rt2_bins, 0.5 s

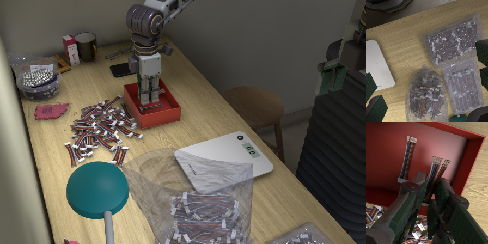R 656 -324 834, 1 0 -100, 4 100 0, 13. L 487 220 1104, 0 0 -100, 0 100 0, 112. Camera 960 575 1496, -33 -71 -63, -91 41 1

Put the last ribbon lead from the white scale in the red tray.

0 125 128 105 129 116 129 240 128 128 128 128 128 128 0
